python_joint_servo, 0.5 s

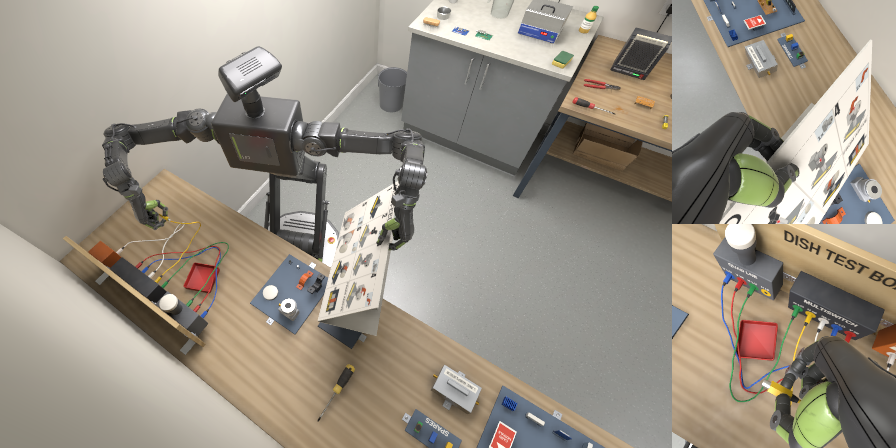R joints 71 76 -54 118 98 -88 71, 378 -266 270, -36 51 -78, 82 -23 -53, 0, tips 18 37 106, 19 58 109, 7 45 63, -10 43 55, -22 42 51. L joints 4 94 27 87 -81 93 -105, 414 504 403, 22 -66 -72, -49 -71 50, 0, tips 22 -46 121, 23 -59 124, 6 -52 122, -10 -43 56, -22 -42 51. Torso joints 445. Base. Camera 951 535 1364, -51 -15 -85, -21 98 -5
right.servo_j([1.234, 1.325, -0.941, 2.056, 1.713, -1.536, 1.233])
right.gripper.move(0.000)
right.move_thumb(0.018, 0.037, 0.106)
right.move_index(0.019, 0.058, 0.109)
right.move_middle(0.007, 0.045, 0.063)
right.move_ring(-0.010, 0.043, 0.055)
right.move_little(-0.022, 0.042, 0.051)
left.servo_j([0.073, 1.645, 0.467, 1.518, -1.407, 1.617, -1.830])
left.gripper.move(0.000)
left.move_thumb(0.022, -0.046, 0.121)
left.move_index(0.023, -0.059, 0.124)
left.move_middle(0.006, -0.052, 0.122)
left.move_ring(-0.010, -0.043, 0.056)
left.move_little(-0.022, -0.042, 0.051)
torso.move(0.445)
base.move(0.000, 0.000, 0.000)

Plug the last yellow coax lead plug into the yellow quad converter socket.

right.servo_j([1.247, 0.986, -1.078, 2.075, 1.291, -1.704, 2.290])
right.move_thumb(0.021, 0.063, 0.085)
right.move_index(0.028, 0.024, 0.076)
right.move_ring(-0.010, 0.044, 0.055)
left.servo_j([0.074, 1.645, 0.468, 1.515, -1.403, 1.619, -1.831])
left.move_thumb(0.018, -0.086, 0.087)
left.move_index(0.019, -0.033, 0.110)
left.move_middle(0.004, -0.034, 0.110)
left.move_ring(-0.010, -0.044, 0.056)
left.move_little(-0.021, -0.041, 0.052)
